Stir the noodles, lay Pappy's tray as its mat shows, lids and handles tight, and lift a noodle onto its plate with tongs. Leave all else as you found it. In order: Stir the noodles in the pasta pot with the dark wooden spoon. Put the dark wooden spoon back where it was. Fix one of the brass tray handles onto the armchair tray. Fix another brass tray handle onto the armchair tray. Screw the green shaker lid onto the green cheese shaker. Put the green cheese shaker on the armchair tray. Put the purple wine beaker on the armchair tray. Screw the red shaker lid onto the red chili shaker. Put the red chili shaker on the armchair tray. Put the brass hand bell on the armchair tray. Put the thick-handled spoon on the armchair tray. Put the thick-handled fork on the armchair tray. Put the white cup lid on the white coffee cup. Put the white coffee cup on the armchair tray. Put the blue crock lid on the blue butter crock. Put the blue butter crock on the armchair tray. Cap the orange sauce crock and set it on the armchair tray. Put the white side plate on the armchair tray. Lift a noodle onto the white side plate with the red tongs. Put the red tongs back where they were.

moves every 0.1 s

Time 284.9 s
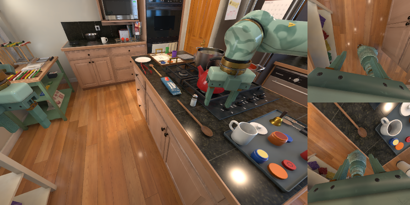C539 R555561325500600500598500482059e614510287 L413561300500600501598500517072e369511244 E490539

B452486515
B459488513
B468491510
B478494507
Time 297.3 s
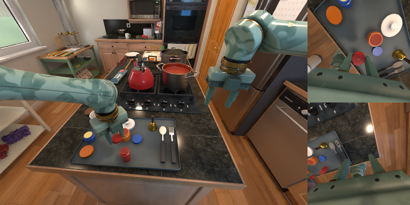C539 R555561325500600500598500482059e615510285 L465594313500600500576500565037e403515281 E490539

L503498500
L500500499
hold
hold
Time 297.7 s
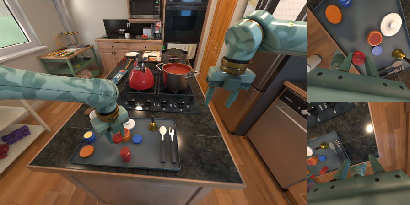C539 R555561325500600500598500482059e615510285 L465594313500600500576500565037e404515281 E490539

hold
hold
hold
L507504492
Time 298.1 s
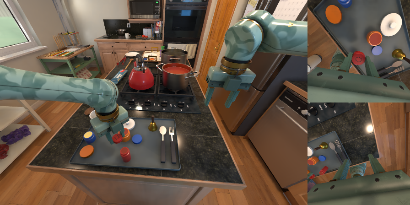C539 R555561325500600500598500482059e615510285 L465594312500600500576500565037e403515281 E490539

L514508485
L517513482
L515515485
L509515490
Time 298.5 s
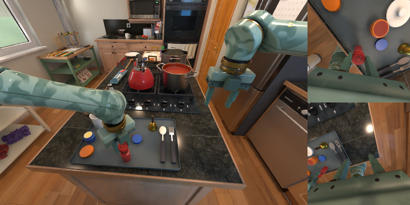C539 R555561325500600500598500482059e615510285 L471600306500600500576500565037e407516283 E490539

L503512496
L500510499
L499507500
L500504500
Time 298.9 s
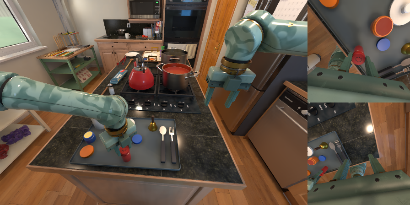C539 R555561325500600500598500482059e615510285 L472604306501600500576500565037e408518285 E490539

hold
hold
L499503500500521500500
L499503499500542500500
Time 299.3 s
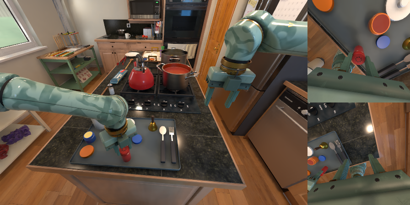C539 R555561325500600500598500482059e615510285 L472604306500600500582500557037e408519285 E490539

L499503499500551500500
L499503499500552500500
L499503499500553500500
L499503499500553501500
